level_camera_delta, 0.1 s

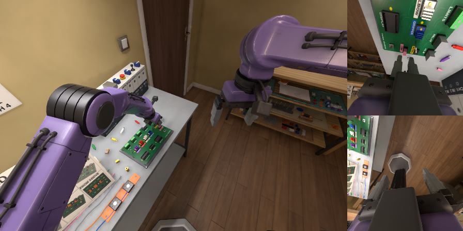R 170 304 260, 0 100 0, 100 0 5, 94. L -92 608 504, 24 91 33, -84 2 54, 19. Base. Camera 1545, 0 74 68, 100 0 0

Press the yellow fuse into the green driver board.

R499500500500500500500 L464467480485517496507 B500500500
